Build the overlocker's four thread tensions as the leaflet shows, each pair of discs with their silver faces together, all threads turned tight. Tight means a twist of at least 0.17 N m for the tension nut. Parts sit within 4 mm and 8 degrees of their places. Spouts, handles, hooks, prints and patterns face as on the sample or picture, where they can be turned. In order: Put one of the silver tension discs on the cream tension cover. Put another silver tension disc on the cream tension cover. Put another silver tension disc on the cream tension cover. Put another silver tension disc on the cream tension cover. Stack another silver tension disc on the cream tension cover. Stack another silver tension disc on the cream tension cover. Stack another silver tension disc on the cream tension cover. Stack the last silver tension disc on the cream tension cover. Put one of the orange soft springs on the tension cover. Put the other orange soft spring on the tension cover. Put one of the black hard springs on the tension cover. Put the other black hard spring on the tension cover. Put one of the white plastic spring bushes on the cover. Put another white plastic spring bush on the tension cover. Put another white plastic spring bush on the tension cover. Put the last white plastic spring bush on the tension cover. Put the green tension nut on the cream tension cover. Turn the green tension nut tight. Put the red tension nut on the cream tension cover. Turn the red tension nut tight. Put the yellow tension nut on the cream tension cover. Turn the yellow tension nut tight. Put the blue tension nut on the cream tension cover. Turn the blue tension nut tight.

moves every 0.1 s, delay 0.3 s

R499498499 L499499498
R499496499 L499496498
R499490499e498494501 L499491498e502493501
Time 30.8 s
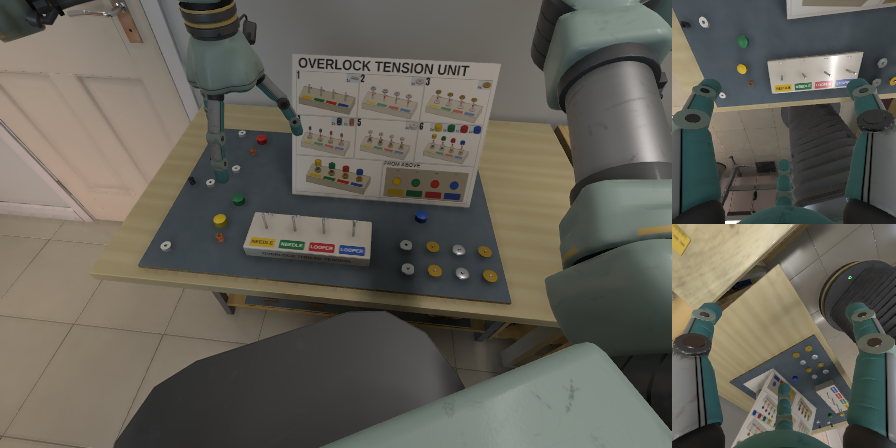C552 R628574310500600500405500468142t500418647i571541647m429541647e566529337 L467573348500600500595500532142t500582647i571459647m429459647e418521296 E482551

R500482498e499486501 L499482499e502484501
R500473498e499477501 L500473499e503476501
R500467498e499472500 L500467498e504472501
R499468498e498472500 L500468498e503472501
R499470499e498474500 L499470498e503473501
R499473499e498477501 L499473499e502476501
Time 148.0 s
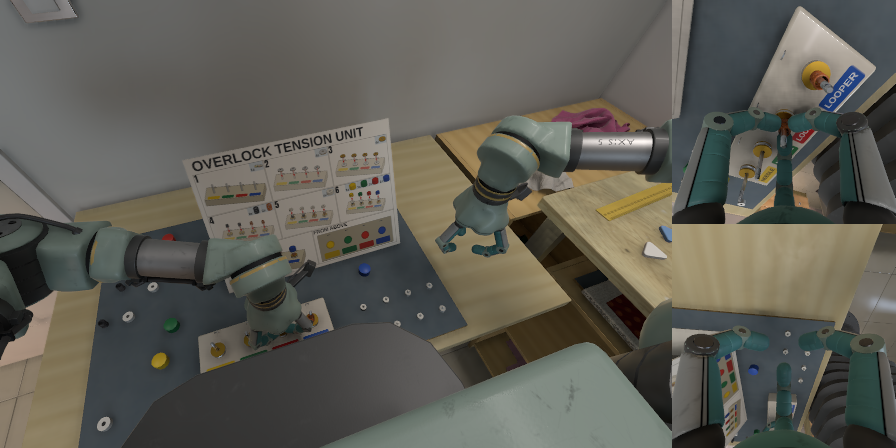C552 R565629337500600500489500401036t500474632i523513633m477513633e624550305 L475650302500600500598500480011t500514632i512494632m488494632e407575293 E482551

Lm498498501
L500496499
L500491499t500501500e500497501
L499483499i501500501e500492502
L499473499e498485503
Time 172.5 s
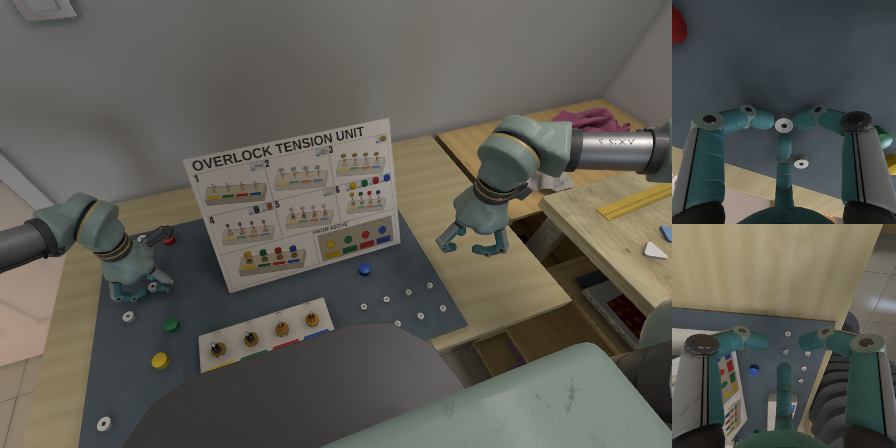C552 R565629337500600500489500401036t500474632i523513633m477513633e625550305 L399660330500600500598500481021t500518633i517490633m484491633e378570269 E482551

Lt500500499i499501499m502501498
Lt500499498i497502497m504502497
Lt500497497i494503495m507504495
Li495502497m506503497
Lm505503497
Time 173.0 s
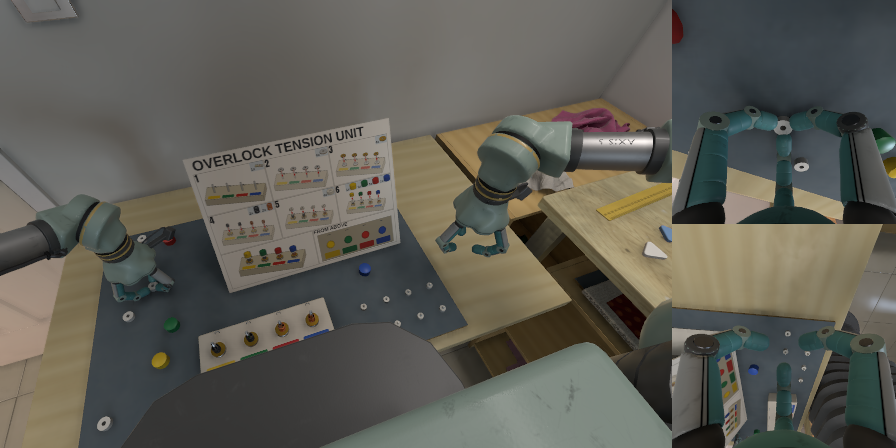C552 R565629338500600500489500401036t500474632i523513633m477513633e624550305 L399661330500600500598500481016t500516633i515492633m486492633e378570270 E482551

hold
hold
L499496498
L500491498
L501482498
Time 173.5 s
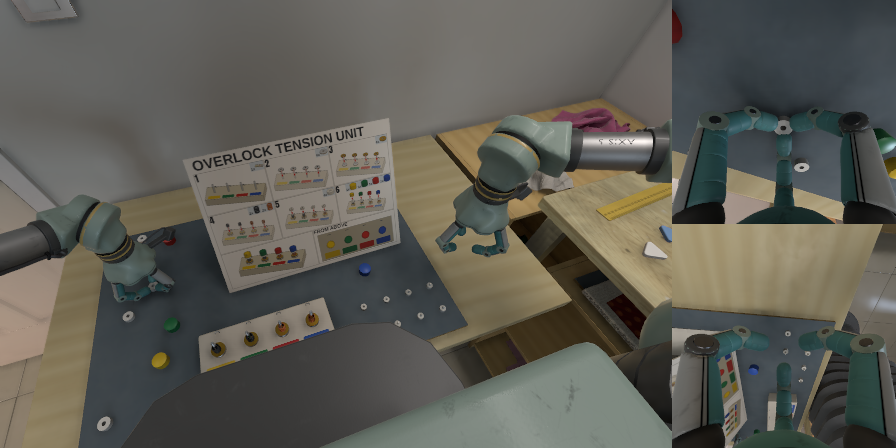C552 R565629337500600500489500401036t500474632i523513633m477513633e625550305 L399661330500600500598500481015t500516632i514492632m487493632e378570270 E482551

L503472497
L510461494
L519454489
L530456483
L540462478
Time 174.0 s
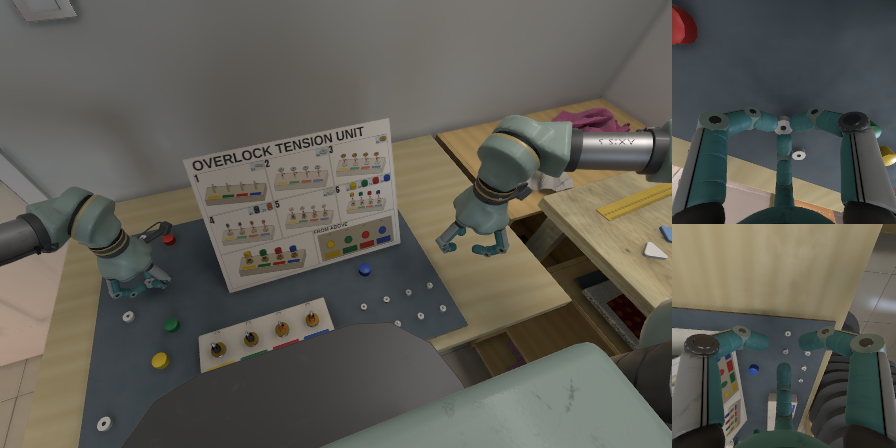C552 R565629337500600500489500401036t500474632i523513633m477513633e625550305 L400654329500600500598500481015t500516632i514492632m487493632e377567269 E482551

L547473474i494503497m506503496e501490503
L552481472i495503498m505503497e505498507
L554489471
L555494471i496502497
L555498470
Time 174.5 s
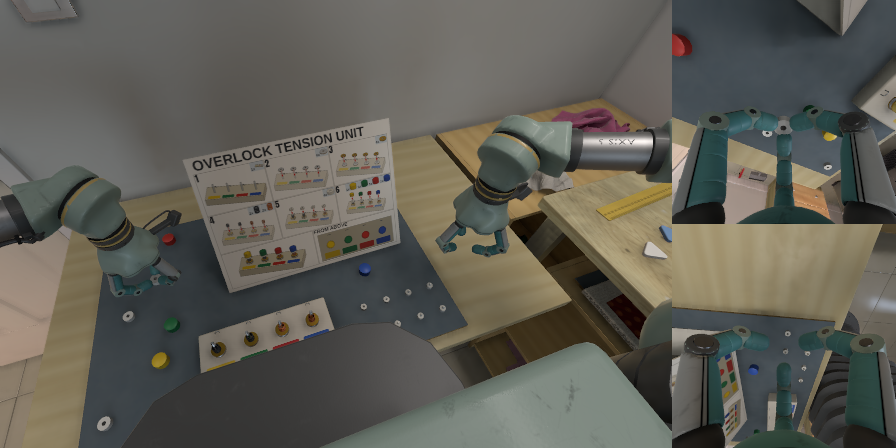C552 R565629338500600500489500401036t500474632i523513633m477513633e625550305 L415638321500600501598500481015t500516632i514492632m487493632e374557268 E482551

L555499470
L555500470
L554501470
L550503472
L544504475
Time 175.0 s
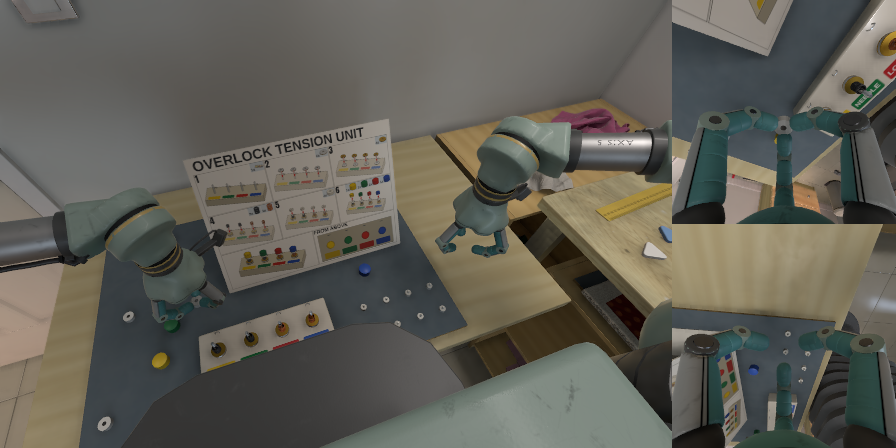C552 R565630338500600500489500401036t500474632i523513633m477513633e624551305 L440637308500600500598500481015t500516632i514492632m487493632e379560274 E482551

L532506482
L520506488
L509505493
hold
hold
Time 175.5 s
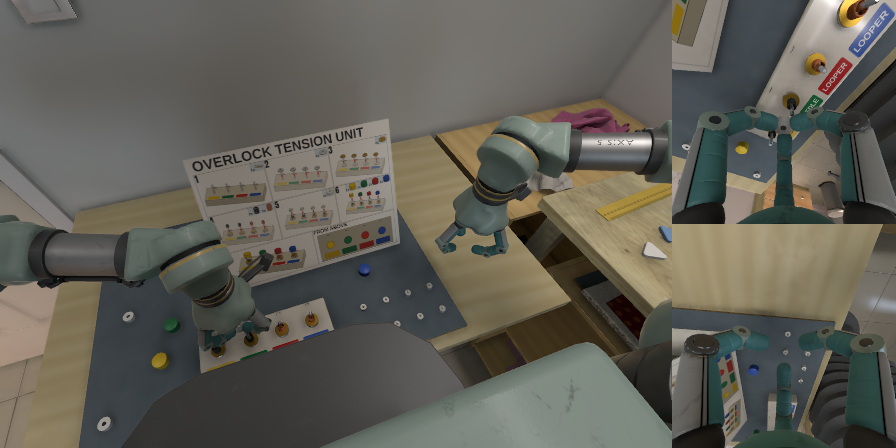C552 R565630338500600500489500401036t500474632i523513633m477513633e624551305 L460639298500600500598500481015t500516632i514492632m487493632e392566285 E482551

L500499499
hold
hold
hold
hold
hold
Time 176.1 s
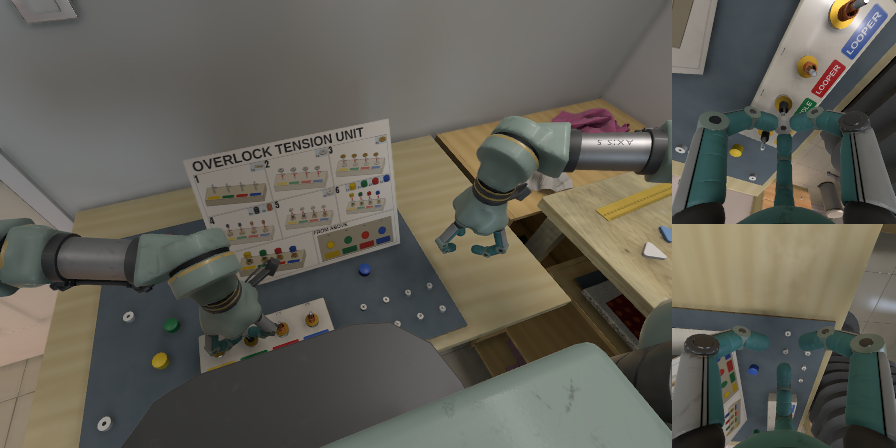C552 R565630338500600500489500401036t500474632i523513633m477513633e624551305 L461640297500600500598500481015t500516632i514492632m487493632e393567286 E482551

hold
L499501499
L499503499
L499504499
L499505498
L500506499
L500508499
L500510499t500498499i497502498m504502498
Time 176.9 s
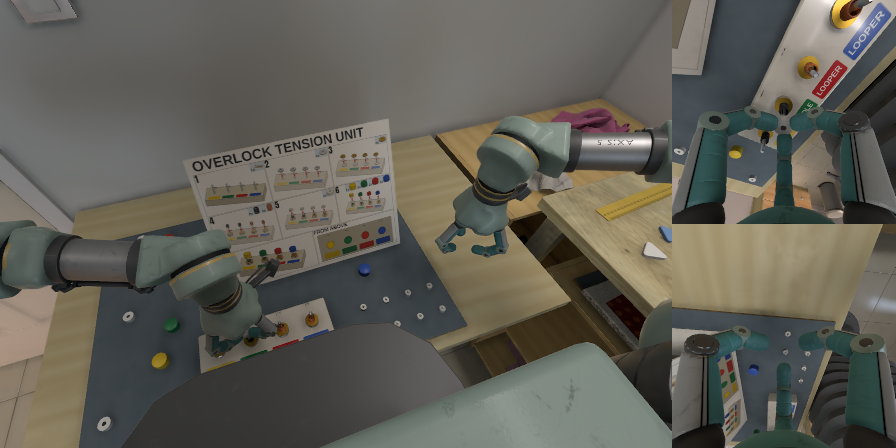C552 R565630338500600500489500401036t500474632i523513633m477513633e624551305 L461641297500600500598500481015t500516632i514492632m487493632e393568286 E482551

L499510499t500499499i499501499m501501499
L499509498t500501500i501500500m499500500
Lt500502500i502499500m498499500
Lt500503500i503498500m497498500
L500499499t500504500i504497500m496498500
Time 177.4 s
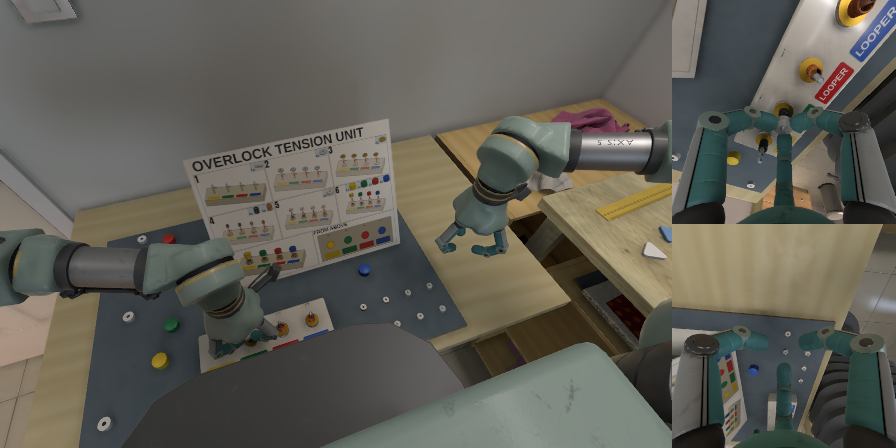C552 R565630338500600500489500401036t500474632i523513633m477513633e624551305 L461645297500600500598500481016t500516632i515492632m486493633e393570285 E482551

L500499499t500505500i504497500m495497500
Lm496497500
hold
L499497499
L499492499
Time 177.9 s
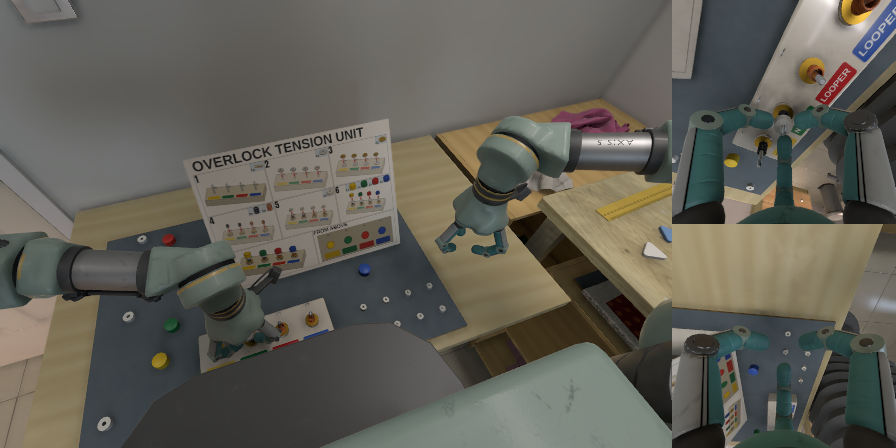C552 R565630338500600500489500401036t500474632i523513633m477513633e624551305 L461647297500600500598500481027t500522632i519489632m481490633e394571285 E482551

L496485500
L488478501
L475475504
L458479508
L445486510
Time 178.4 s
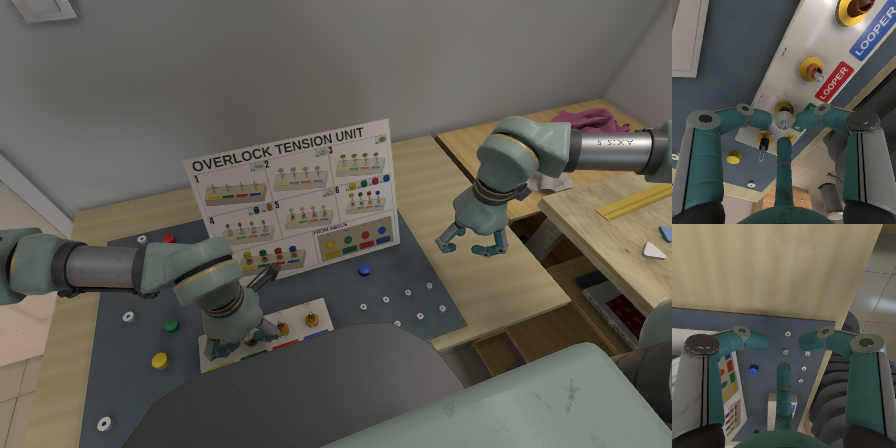C552 R565630338500600500489500401036t500474632i523513633m477513633e624551305 L459643298500600500598500481030t500523632i520488632m480488633e392568285 E482551

L437493511
L436496512
L436498512
L436498513
L436500512
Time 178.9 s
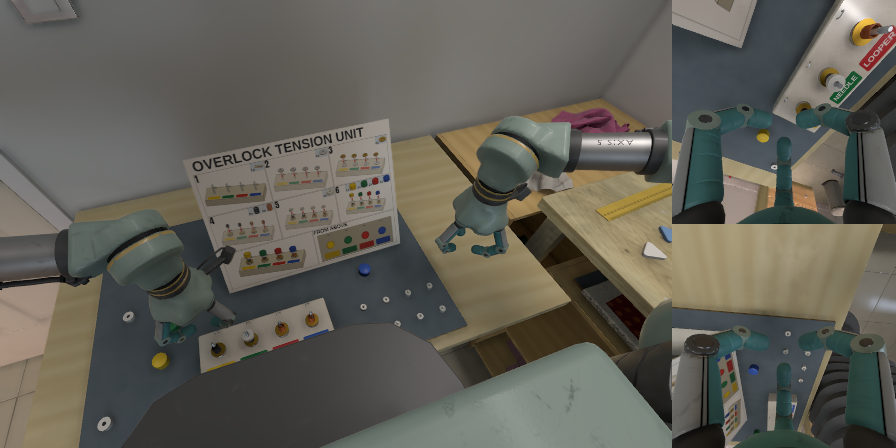C552 R565630338500600500489500401036t500474632i523513633m477513633e624551305 L437637302500600500598500481030t500523632i520488632m480488633e377559271 E482551

L436503512
L437507512
L440513511
L448521510
L459526507
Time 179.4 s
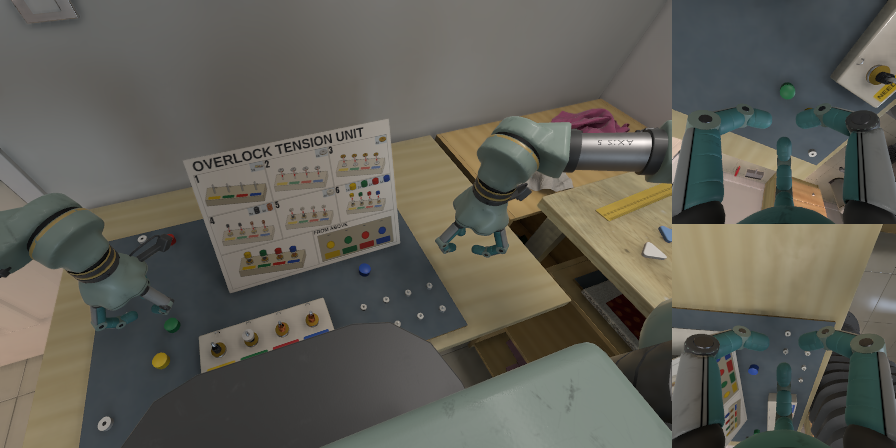C552 R565630338500600500489500401036t500474632i523513633m477513633e624551305 L412638308500600500598500481030t500523632i520488632m480488633e368556258 E482551

L475524504
L488518501
L497510500
hold
hold
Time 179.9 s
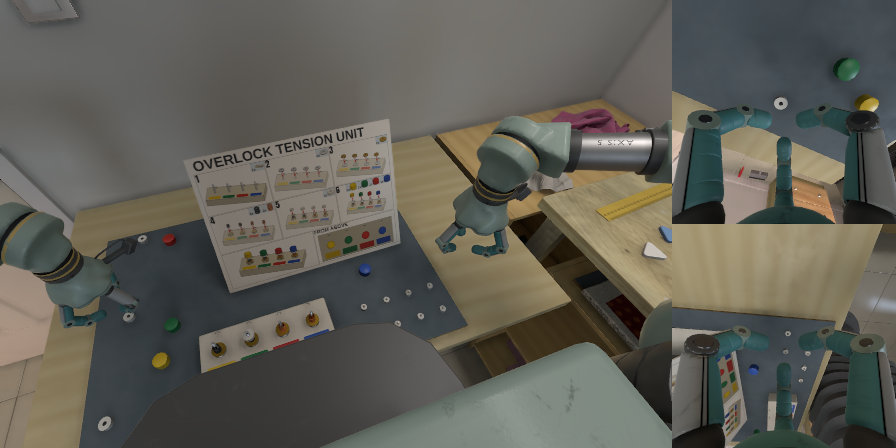C552 R565630338500600500489500401036t500474632i523513633m477513633e625551305 L393647312500600500598500481030t500523632i520488632m480488633e366559253 E482551

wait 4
L500502499
L500507500
L500516500
L500522500
L500524500
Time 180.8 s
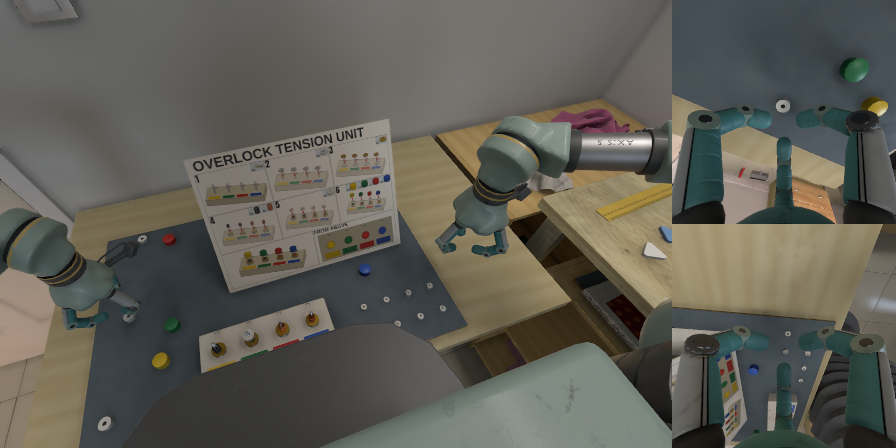C552 R565630338500600500489500401036t500474632i523513633m477513633e625551305 L392650312500600500598500481030t500523632i520488632m479488633e366561253 E482551

L500522500t500495501i497502501m504502500
L500516499i496502501
L500511499t500495500i496502500m505503500
Lt500496500i495503500m505503500
L500501499t500496500i495503500m505503500
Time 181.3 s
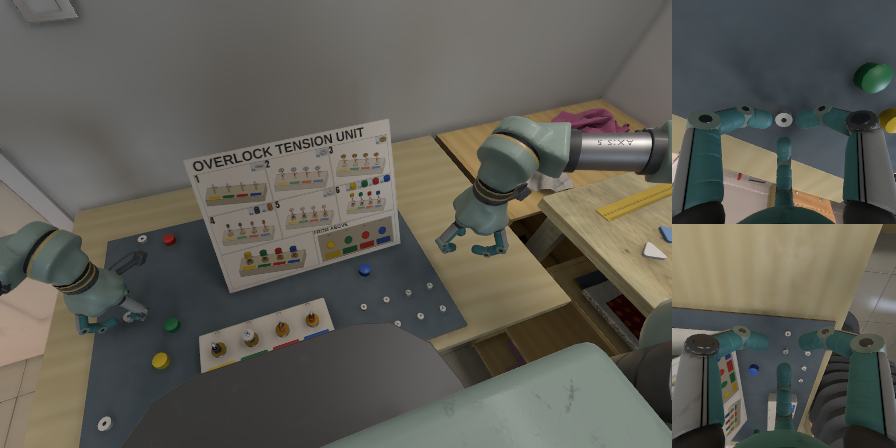C552 R565630338500600500489500401036t500474632i523513633m477513633e625551305 L392658312500600500598500481029t500522632i520489632m480489633e368566255 E482551

Li495503500m505503500
Lt500500499i498501499m502501499
Lt500498497i496502496m504503496
Lt500496496i493504494m507504494
Lt500495497
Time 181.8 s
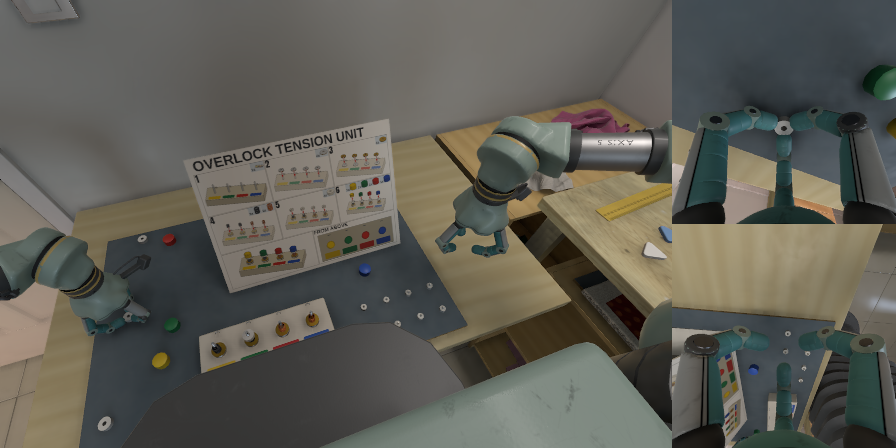C552 R565630338500600500489500401036t500474632i523513633m477513633e624551305 L392661313500600500598500481016t500516633i514492634m486492634e369568255 E482551

hold
hold
L500495499
L500490499
L502480499
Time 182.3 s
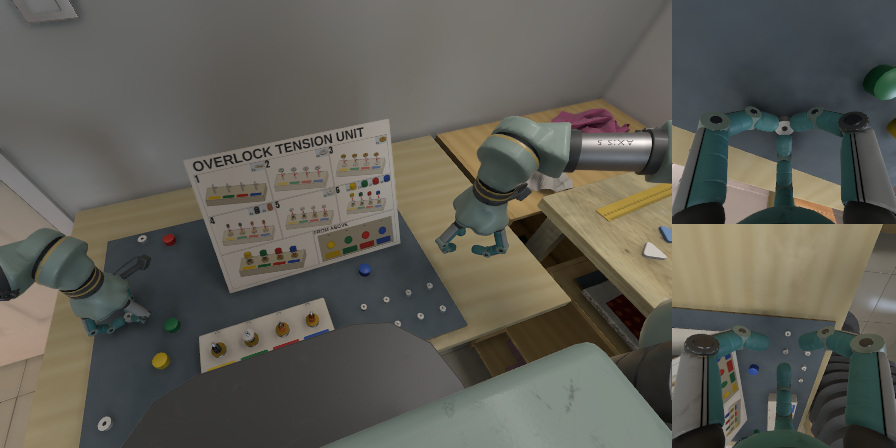C552 R565630338500600500489500401036t500474632i523513633m477513633e625551305 L392661312500600500598500481015t500516632i513493632m486493632e369568255 E482551

L505470499
L513459498
L524453497
L538456497
L550463497
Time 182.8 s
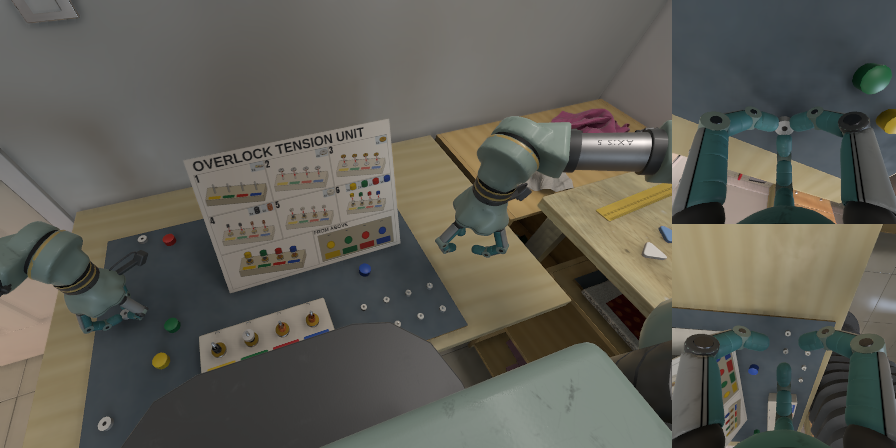C552 R565630338500600500489500401036t500474632i523513633m477513633e625551305 L393656312500600500598500481015t500516632i513493632m486492632e368565254 E482551

L558474496
L562483496
L563491496
L564495496
L564498495
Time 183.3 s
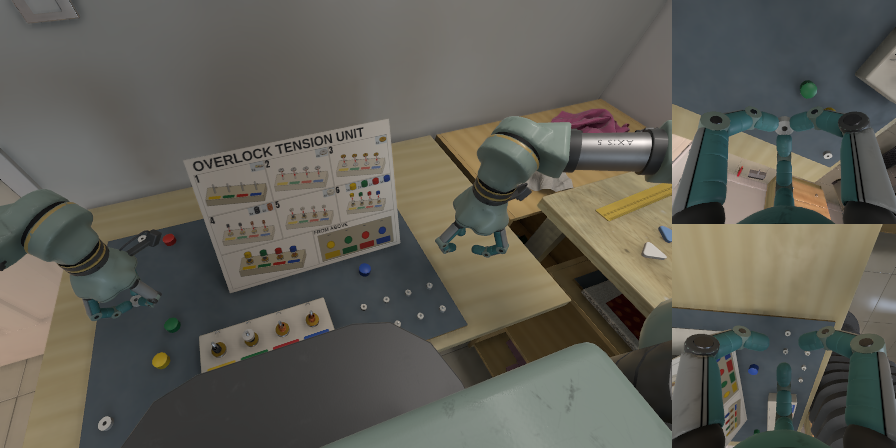C552 R565630338500600500489500401036t500474632i523513633m477513633e624551305 L410639312500600500598500481015t500516632i513493632m486492632e369557259 E482551

L565499495
L565499495
L565499495
L564499495
L564499495500500499500
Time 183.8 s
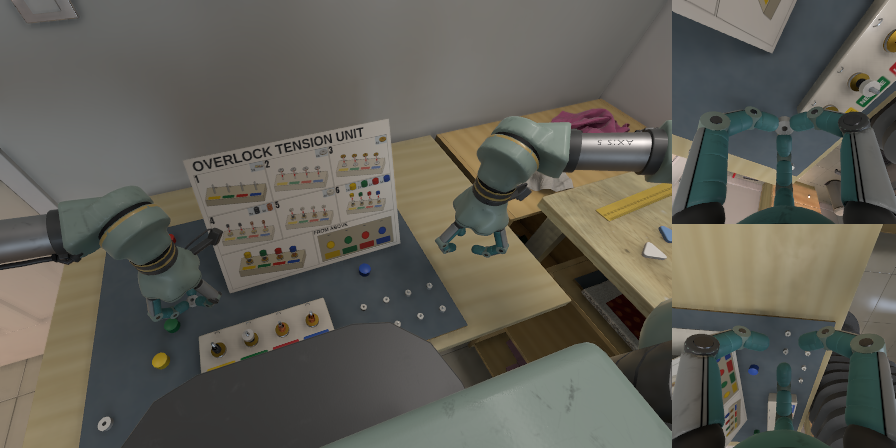C552 R565630338500600500489500401036t500474632i523513633m477513633e624551305 L438637310500600500598500481015t500516632i513493632m486492632e380559275 E482551

L564500495
L563501496
L559503496
L553504496
L539506496e537512513
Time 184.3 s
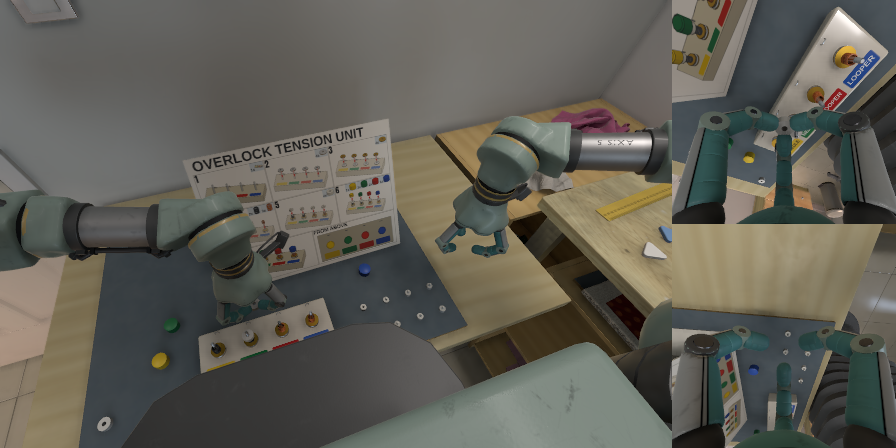C552 R565630337500600500489500401036t500474632i523513633m477513633e624551305 L467637308500600500598500481015t500516632i513493632m486492632e400563292 E482551

L525506497e524511507
L511504498e512510502
Le505503501
Li495504497m506505496
hold
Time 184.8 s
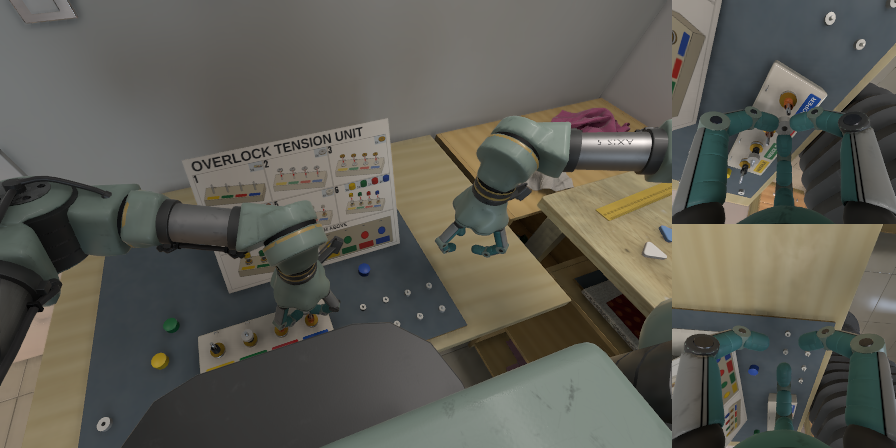C552 R565630337500600500489500401036t500474632i523513633m477513633e624550305 L488639307500600500598500481015t500516632i513493632m486492632e419568300 E482551

hold
hold
hold
hold
L499500499
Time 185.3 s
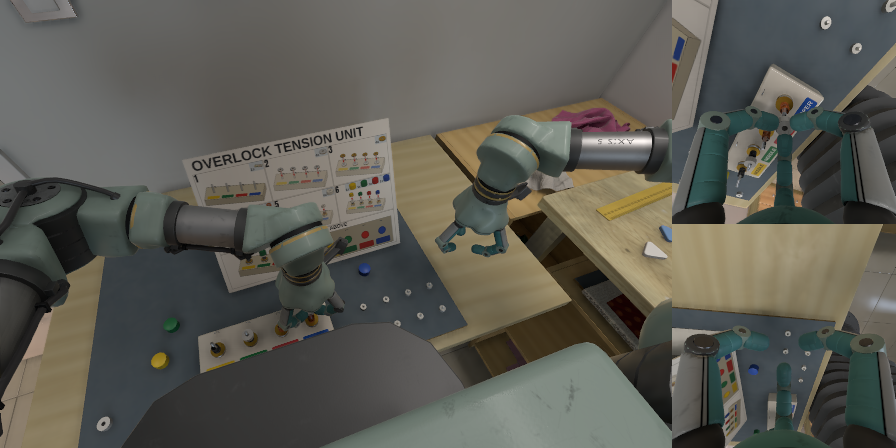C552 R565629337500600500489500401036t500474632i523513633m477513633e624550305 L489639307500600500598500481015t500516632i514493632m486493632e420568300 E482551

L500501500
L500503500
L500504499
L500505499
L499505499
L499508499
L499510499t500497498i496502498m505503497
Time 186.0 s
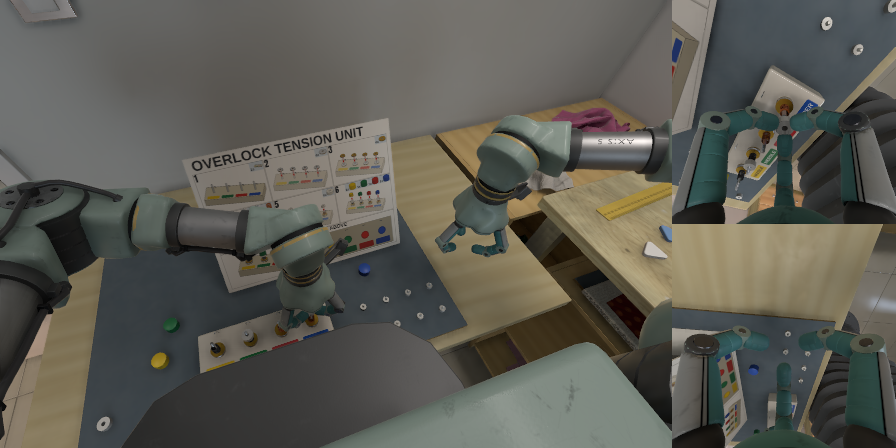C552 R565629337500600500489500401036t500474632i523513633m477513633e624550305 L489641307500600500598500481015t500516632i514493632m486493632e420569300 E482551

L499510499t500499499i498501499m502501499
L500508499t500501500i501500500m499500500
L500505498t500502500i502499500m498499500
Lt500503500i503498500m497498500
Lt500504500i504498500m496498500
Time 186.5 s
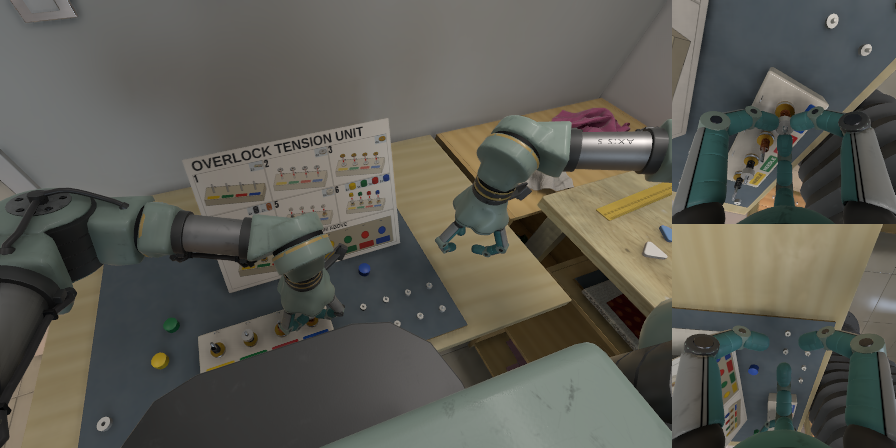C552 R565629337500600500489500401036t500474632i523513633m477513633e624550305 L489645308500600500598500481016t500517632i514493632m486493632e421571300 E482551

Lt500505500i504497500m495497500
Li503497500
Li502498500m498498500
hold
hold
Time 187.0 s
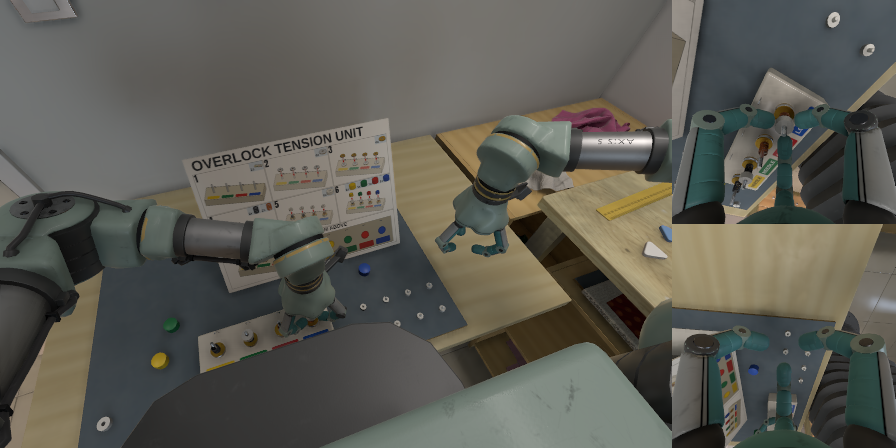C552 R565629337500600500489500401036t500474632i523513633m477513633e624550305 L489646307500600500598500481027t500522633i519490632m481490632e421573299 E482551

L498498499
hold
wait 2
L500493499
L498486499
L489478497
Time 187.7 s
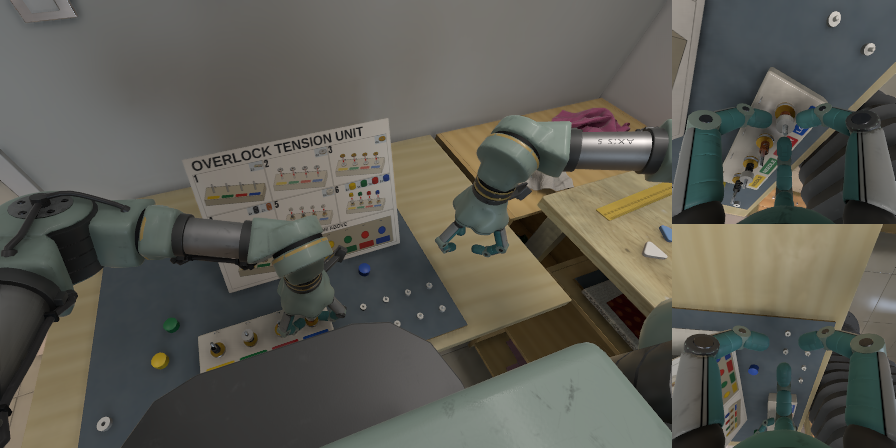C552 R565629337500600500489500401036t500474632i523513633m477513633e624550305 L489646307500600500598500481030t500523632i520489632m480489633e421572299 E482551

L476475495
L458478493e461484487
L445485491e450487479
L436492490e443490471
L434496490e443491466
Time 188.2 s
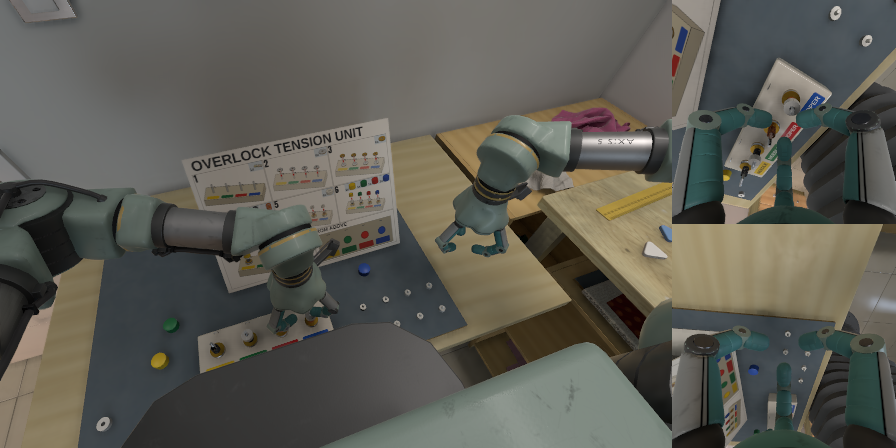C552 R565629337500600500489500401036t500474632i523513633m477513633e624550305 L482638306500600500598500481030t500523632i520489632m480489633e413566298 E482551

L434498489500500501500
L435498489
L435498488
L435499487
L435499483
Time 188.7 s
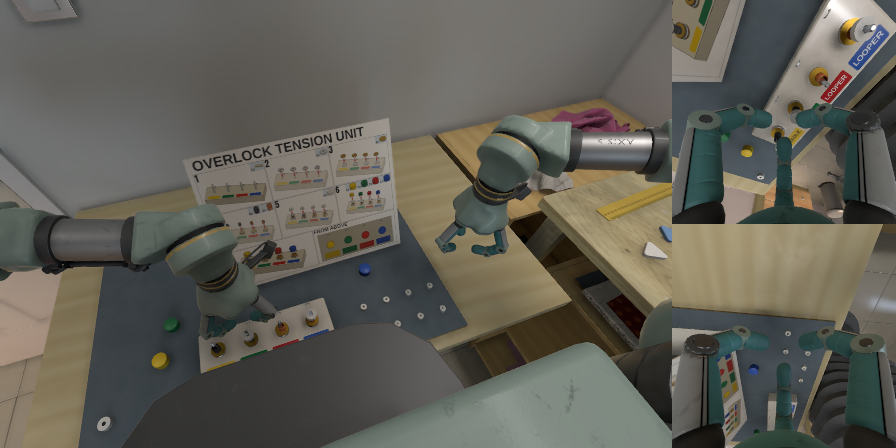C552 R565629337500600500489500401036t500474632i523513633m477513633e624550305 L454636303500600500598500481030t500523632i520489632m480489633e388562283 E482551

L437499479
L439499473
L443499467
L449499459
L456500452
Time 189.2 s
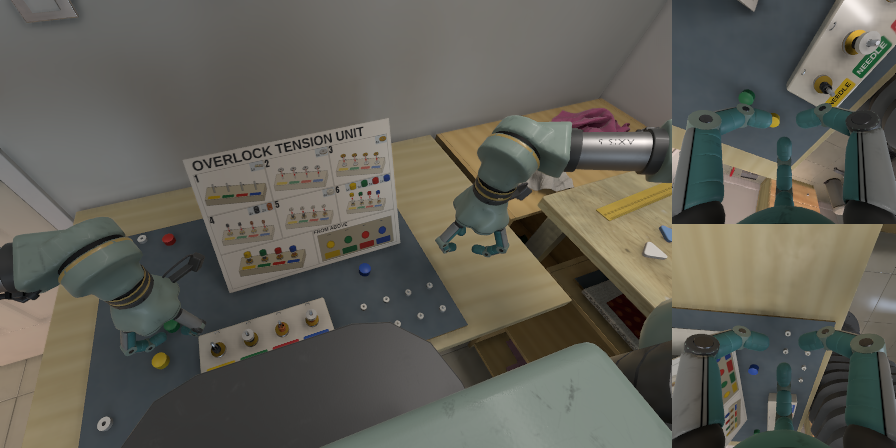C552 R565629338500600500489500401036t500474632i523513633m477513633e624550305 L428636296500600500598500481030t500523632i520489632m480489633e372558264 E482551

L463503446
L469509445
L475519451
L481528461
L489529477
